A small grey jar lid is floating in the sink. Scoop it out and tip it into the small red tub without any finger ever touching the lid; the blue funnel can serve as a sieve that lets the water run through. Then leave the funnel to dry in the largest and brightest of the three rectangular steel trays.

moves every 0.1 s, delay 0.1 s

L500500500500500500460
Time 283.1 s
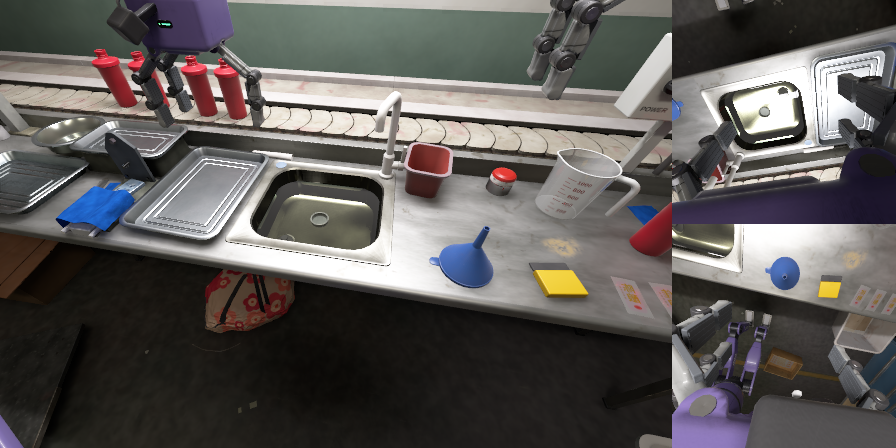C547 R572531329500600500598500482128e616489260 L451554358500600500402500518128e392506300

L506504498498498498460
L515511494495496496460
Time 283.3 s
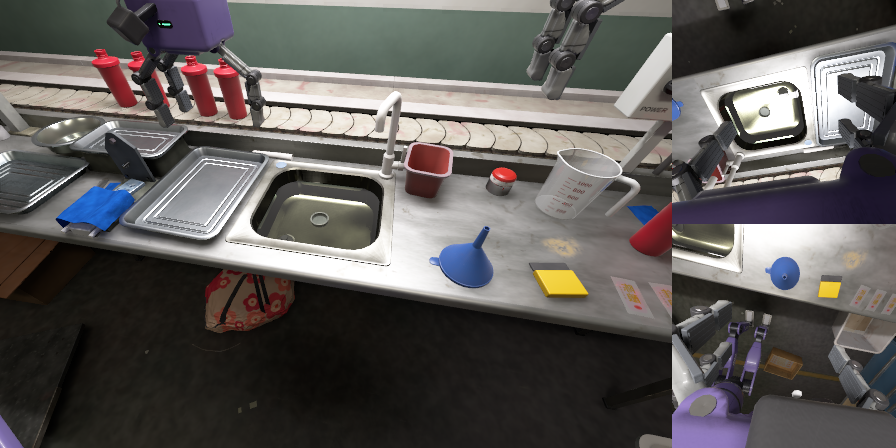C547 R572531329500600500598500482128e616489260 L452554358500600500401500517128e392506300

L525518491492493494500
L532522489489491492460
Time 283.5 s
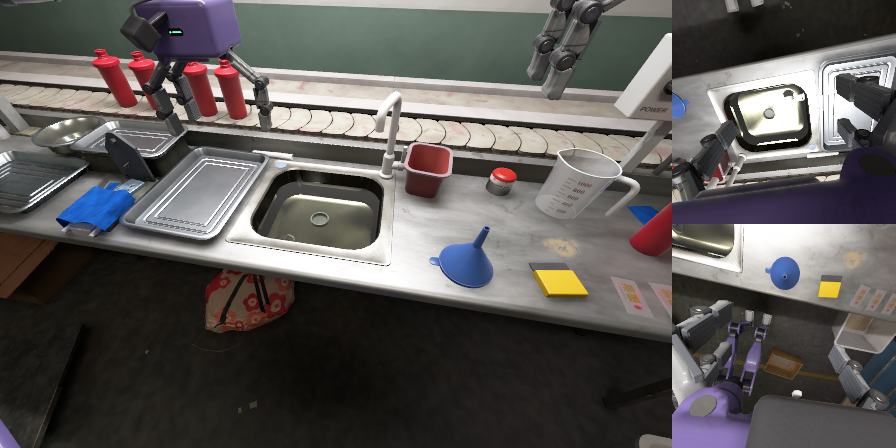C547 R572531329500600500598500482128e617489260 L456557357504600495401505513121e392506301

L535523488487489491462
L535522488487489490500
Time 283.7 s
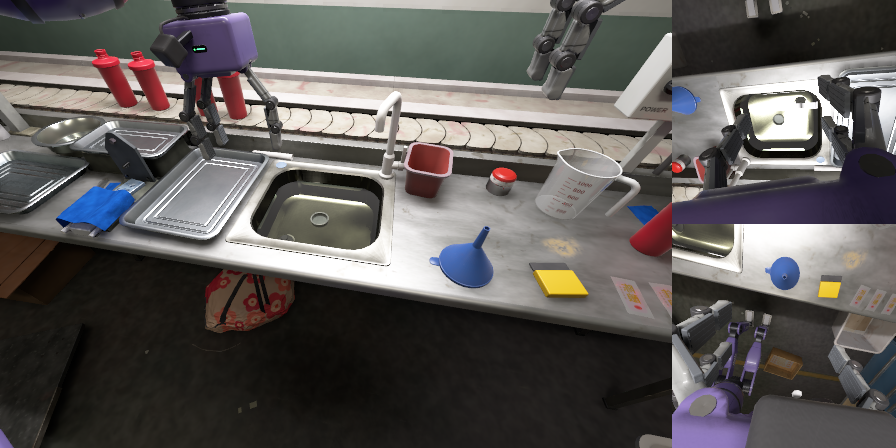C547 R572531329500600500598500482128e616489260 L463562354511599487401512505084e394508304

L534520489487489490500e509508510
L534519490487489490500
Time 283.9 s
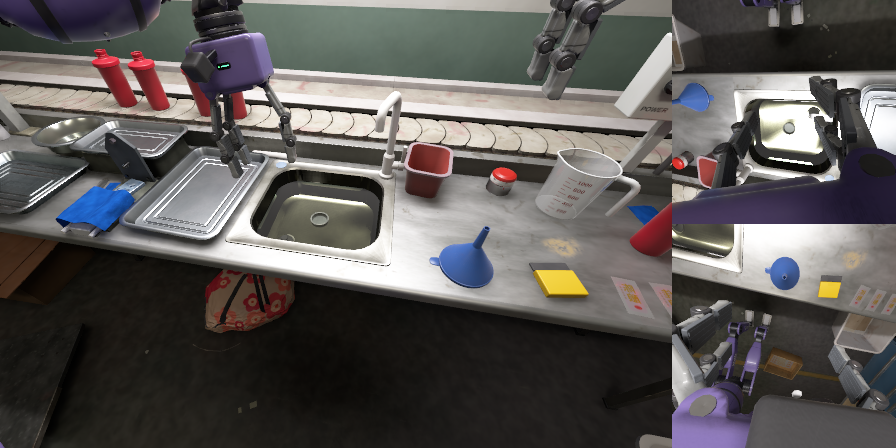C547 R572531329500600500598500482128e616489259 L471567352520596479402519495076e397511307

L534517491488489490500
L533517491488489491500
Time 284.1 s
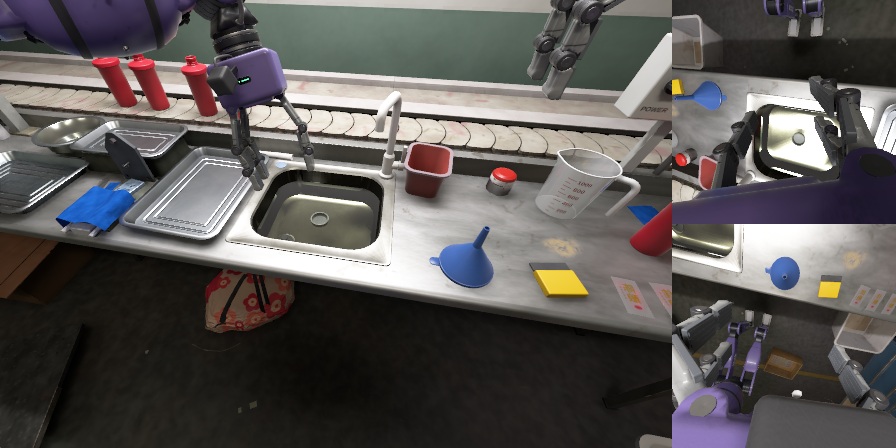C547 R572531329500600500598500482128e617489260 L479571350528592471404525484076e399513309

L532515492487489491500
L532514493487489490500
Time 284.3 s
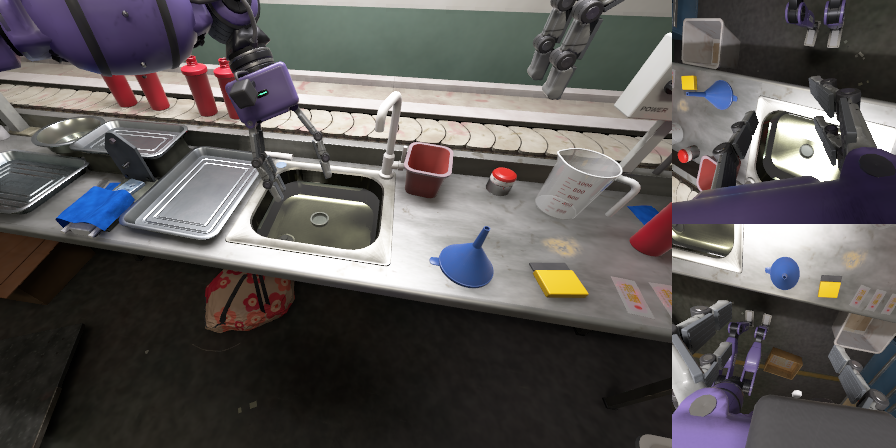C547 R572531329500600500598500482128e616489260 L486575348537586466408529474076e400516311

L532513493487489490500
L531512494487489491500e506515507
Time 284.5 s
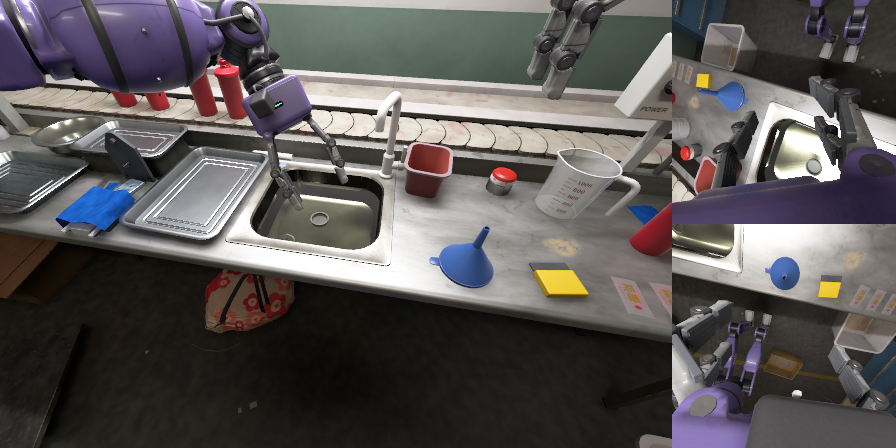C547 R572531329500600500598500482128e616489259 L493578346546580461413532463076e402520313

L530512494487489491500e506514506
L530511495487489491500
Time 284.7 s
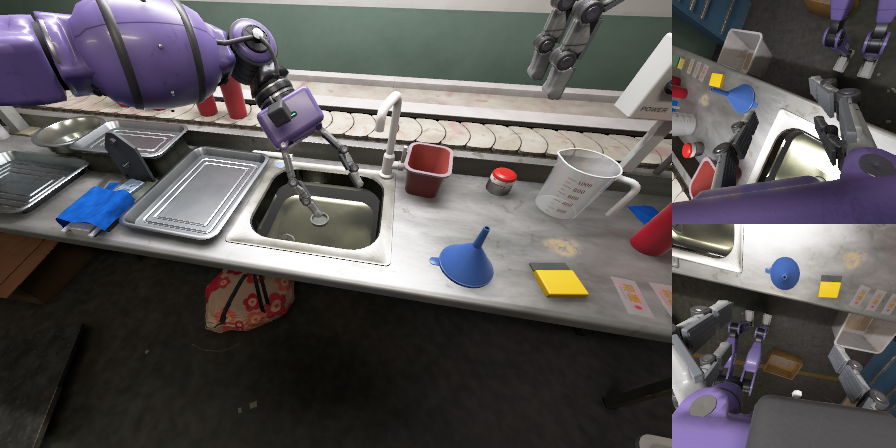C547 R572531329500600500598500482128e616489259 L500580345554572457418533453076e404523315

L529510496487488492500
L528510497487488492500
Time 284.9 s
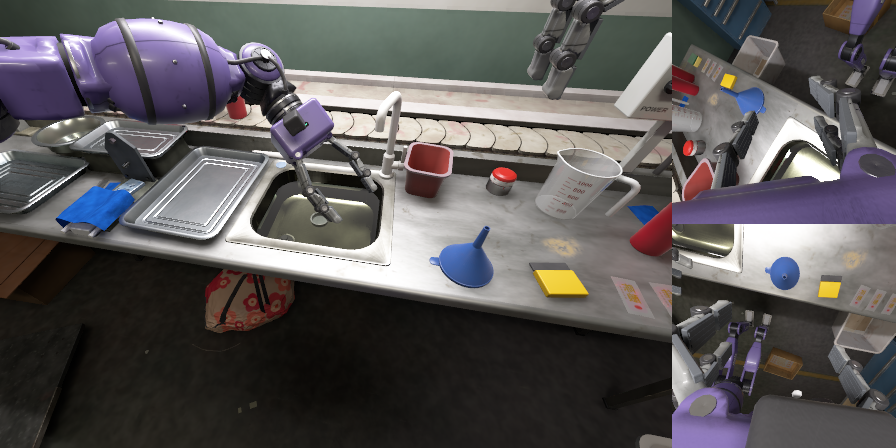C547 R572531329500600500598500482128e616489260 L506583344562564455425533443076e405527317

L528509497487488492500
L528509497487489491500
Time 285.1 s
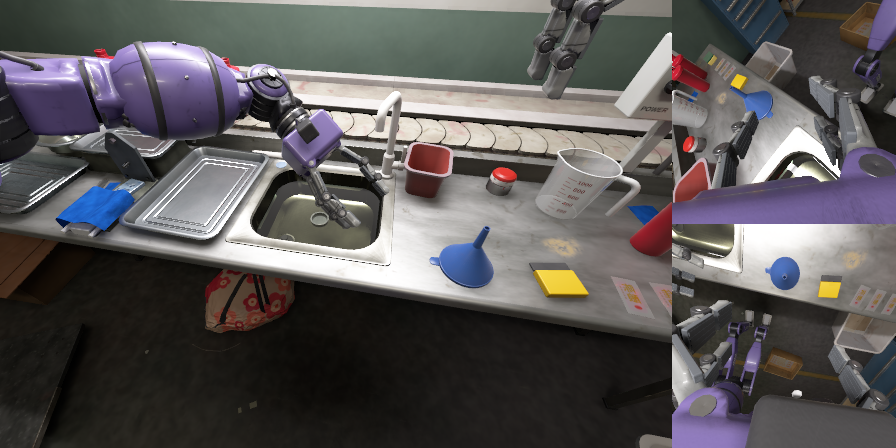C547 R572531329500600500598500482128e616489259 L513585343570556455432531433076e406531318

L528508497487489491500
L527508498487488492500
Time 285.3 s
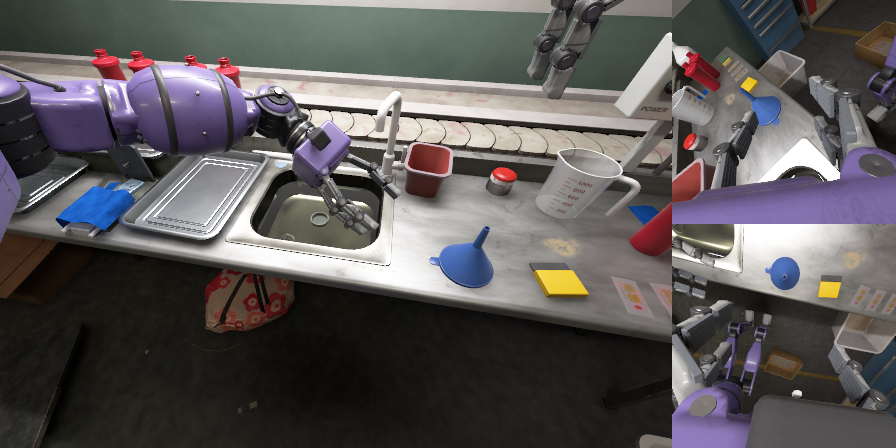C547 R572531329500600500598500482128e616489260 L519587342577547456440528425076e407536318

L527507499487488492500e506520502
L527508499487488492500e506522501
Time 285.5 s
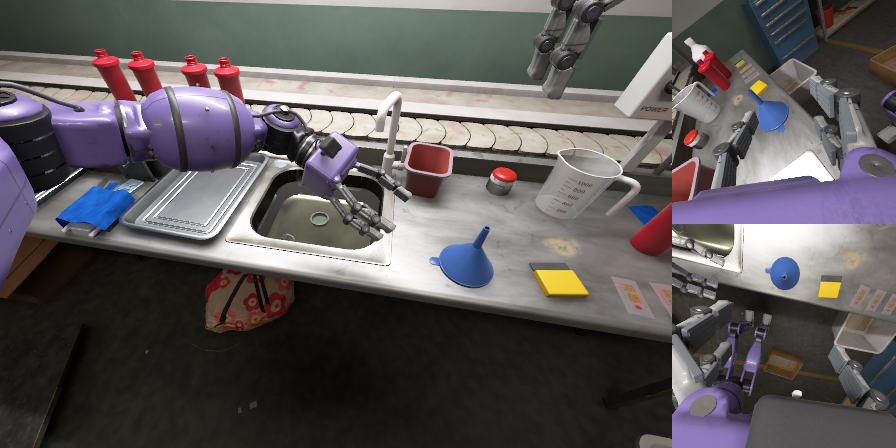C547 R572531329500600500598500482128e616489259 L525588342583538458448523418076e408542319

L526508500487488493500
L526507500486488493500
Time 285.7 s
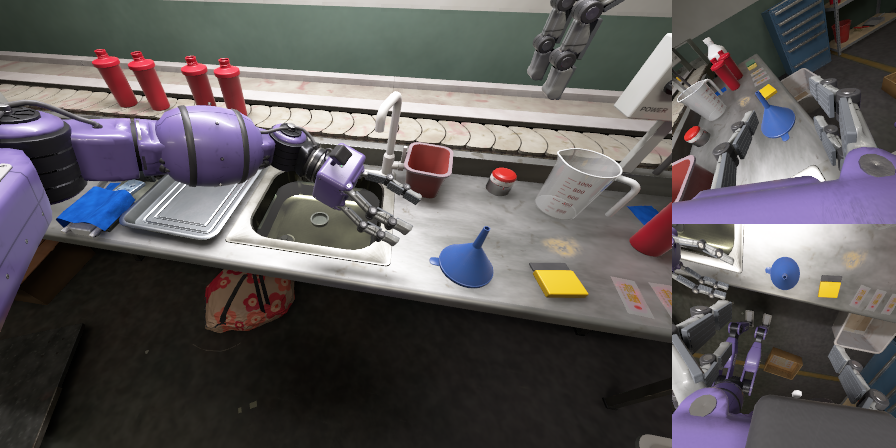C547 R572531329500600500598500482128e616489260 L531590342588529463457517411076e410546319

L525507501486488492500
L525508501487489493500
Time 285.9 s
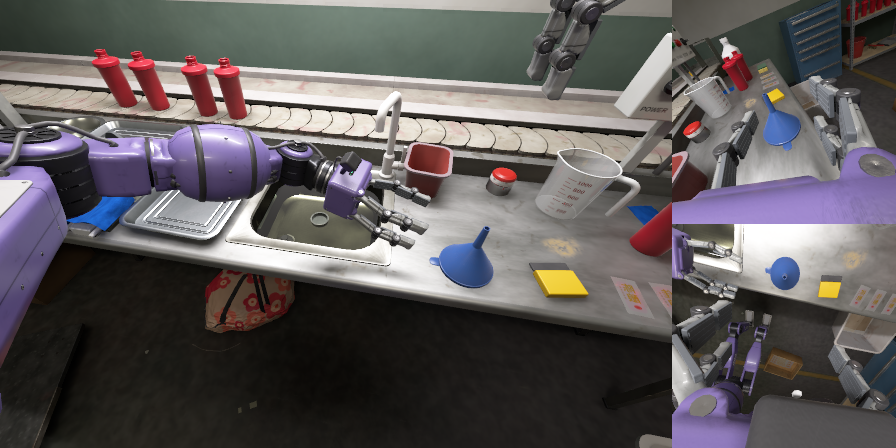C547 R572531329500600500598500482128e616489260 L537592342593520468466509407076e411552319

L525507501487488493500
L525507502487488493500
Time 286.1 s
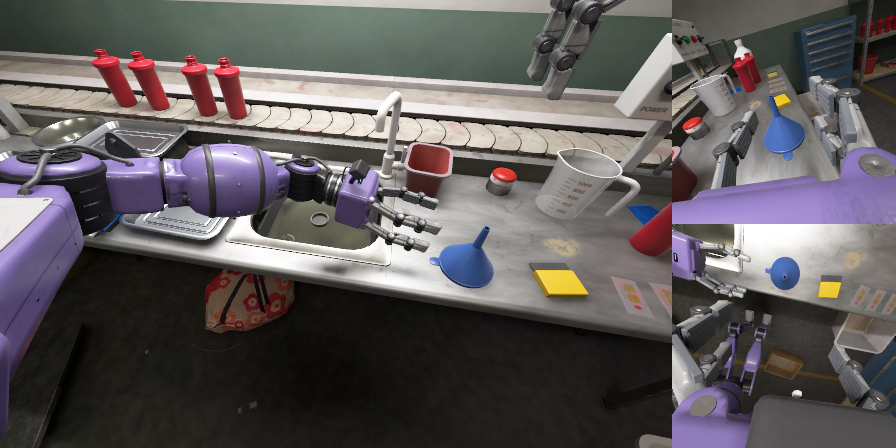C547 R572531329500600500598500482128e617489260 L542593343596512474474501404076e413559318

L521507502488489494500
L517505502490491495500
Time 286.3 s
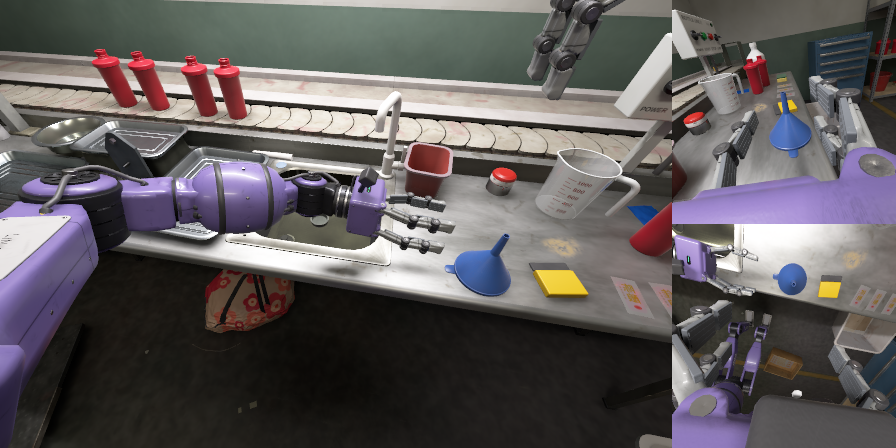C547 R572531329500600500598500482128e616489260 L548595343598505481482492402076e415566317

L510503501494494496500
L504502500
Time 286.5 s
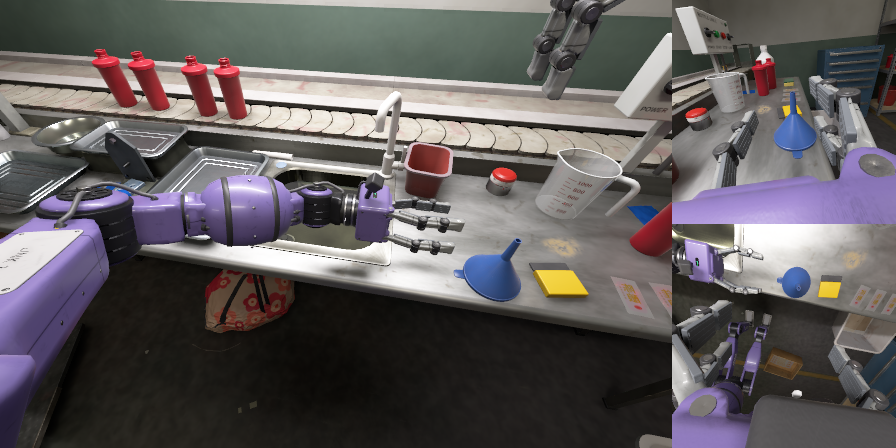C547 R572531329500600500598500482128e616489260 L551596343599501487487486402076e416572315

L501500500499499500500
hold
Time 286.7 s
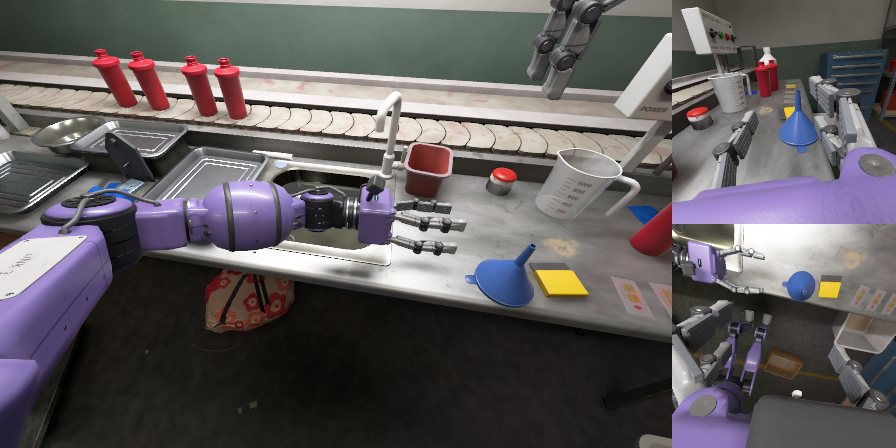C547 R572531329500600500598500482128e616489260 L551596343599500488489485402076e417574315

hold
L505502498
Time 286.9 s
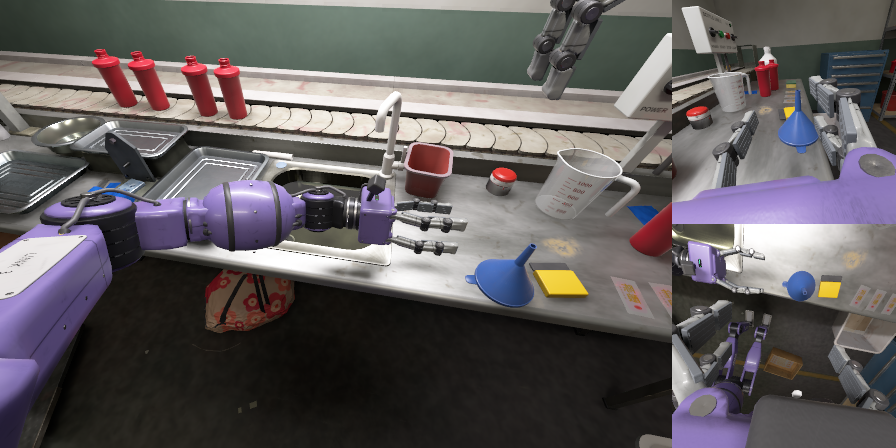C547 R572531329500600500598500482128e616489260 L551596343599500489489485402076e417574315

L515504496501498500500e510506502
L525507492500497500500e516511501
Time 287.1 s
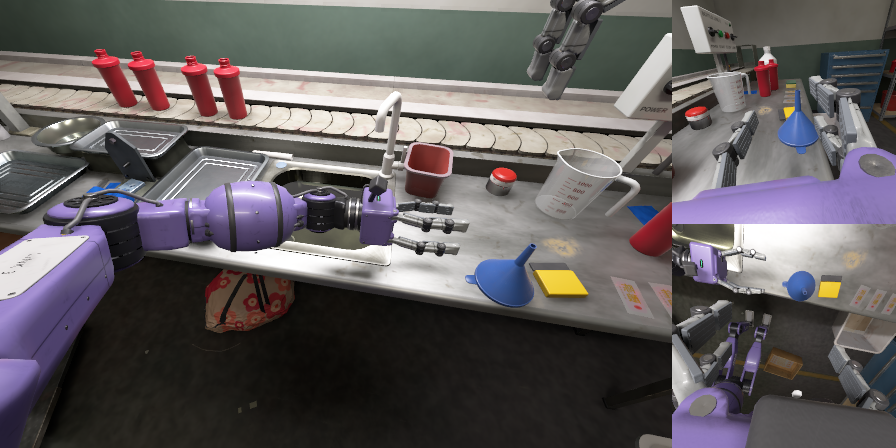C547 R572531329500600500598500482128e617489260 L553597343599500489489485402076e418574315

L532509489500496500500e521517499
L535510487500496500500e524520498
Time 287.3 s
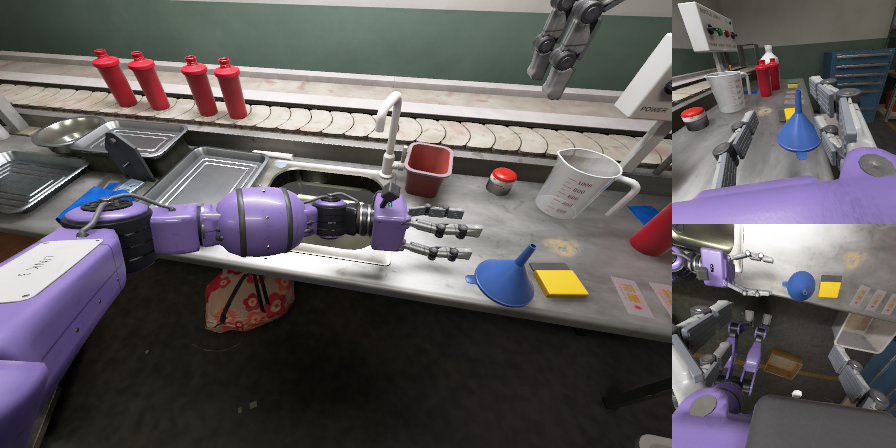C547 R572531329500600500598500482128e617489260 L559598341600500491491485402076e421576315

L535510485500496500500e525521496
L534510486500496500500e525520495
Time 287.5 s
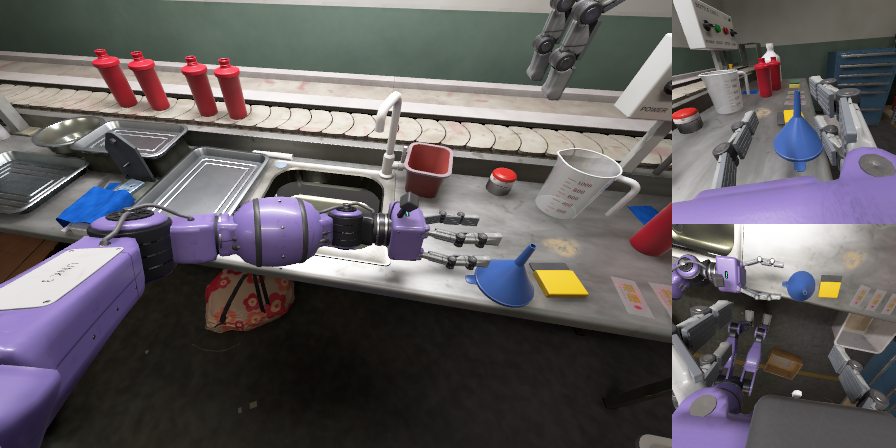C547 R572531329500600500598500482128e616489260 L567601338600500494494485401076e426581315

L533510486500496500491
L529509488
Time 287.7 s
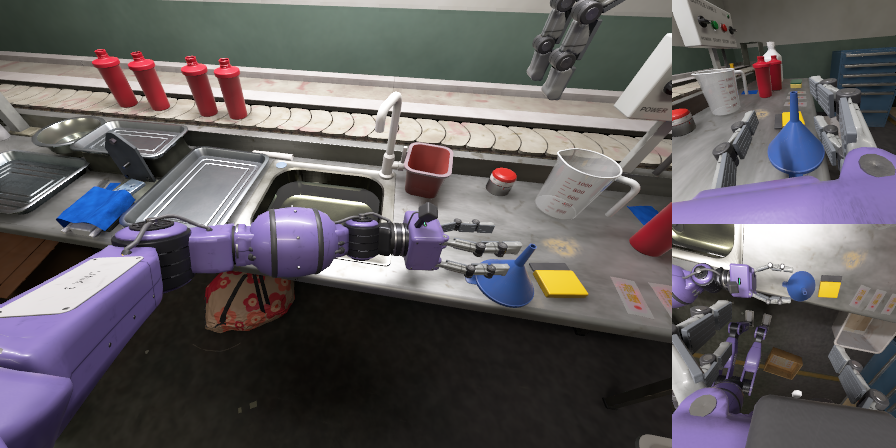C547 R572531329500600500598500482128e616489260 L575603335600500497497485401076e432585314

L525506491500498500481
L520504495
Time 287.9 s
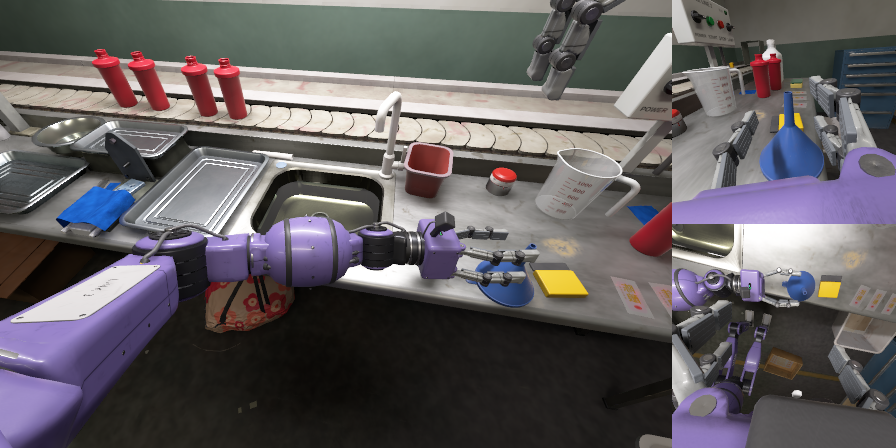C547 R572531329500600500598500482128e616489260 L581604333600500499499485401076e438589313

L517503496500499500471
L512502498
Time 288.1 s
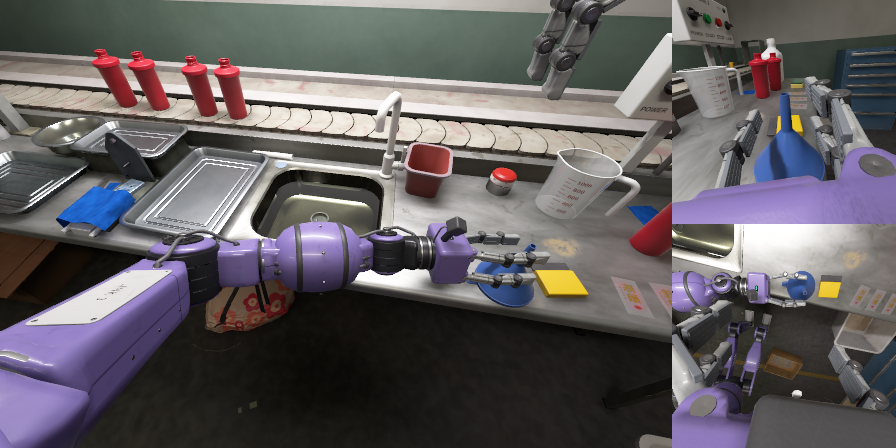C547 R572531329500600500598500482128e616489260 L585605332600499500500485401057e442591312

L509501499
hold
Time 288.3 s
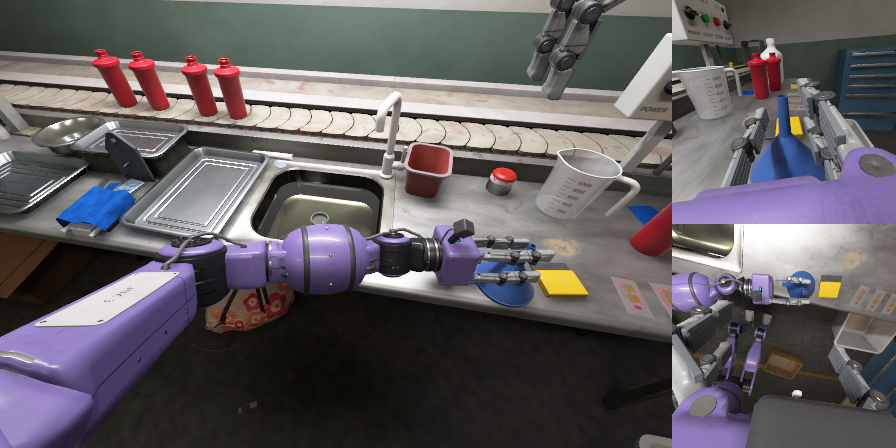C547 R572531329500600500598500482128e616489260 L588606331600499500500485401046e445592311

L502500500
L500500500500500501460
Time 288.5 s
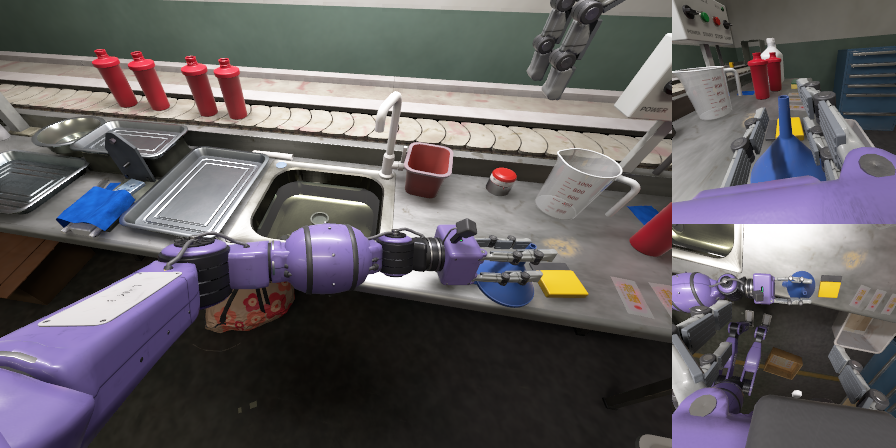C547 R572531329500600500598500482128e616489260 L588606331600499500500485401046e446592311

L500500500500500500460
L500500500500500500461
